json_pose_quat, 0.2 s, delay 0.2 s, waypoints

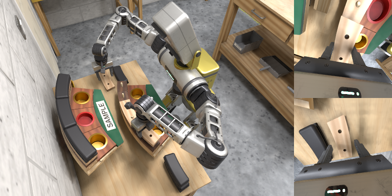R 381 -296 54, 0 0 -100, 100 0 0, 69. L 341 189 163, 0 0 -100, -96 -28 0, 54. Base. Camera 527 607 1052, -25 -53 -81, -90 43 0
{"right": {"position": [0.381, -0.296, 0.054], "rotation": [0.001, -0.708, -0.706, 0.000], "gripper": 0.069}, "left": {"position": [0.341, 0.189, 0.163], "rotation": [0.002, 0.799, -0.602, -0.001], "gripper": 0.054}, "base": [0.000, 0.000, 0.000]}

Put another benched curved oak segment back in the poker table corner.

{"right": {"position": [0.381, -0.296, 0.051], "rotation": [0.001, -0.706, -0.708, -0.001]}, "left": {"position": [0.341, 0.189, 0.161], "rotation": [0.002, 0.797, -0.605, 0.000], "gripper": 0.043}}
